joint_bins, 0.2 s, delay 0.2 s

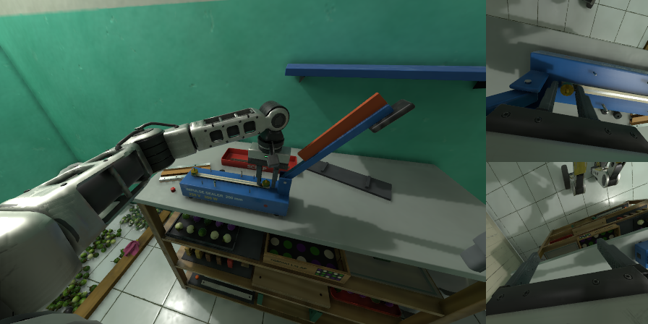R joints 129 66 -102 125 -64 100 -120, 319 -251 221, 0 0 -100, 0 100 0, 110. L joints 82 25 -75 81 81 -100 59, 508 113 92, 0 0 -100, -9 100 0, 34. Torso joints 385. Base. Camera 122 34 427, 77 32 -56, 38 -93 0

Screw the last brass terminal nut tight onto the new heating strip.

128 128 128 128 128 128 128 255 128 128 128 128 128 128 133 1 128 128 128 128
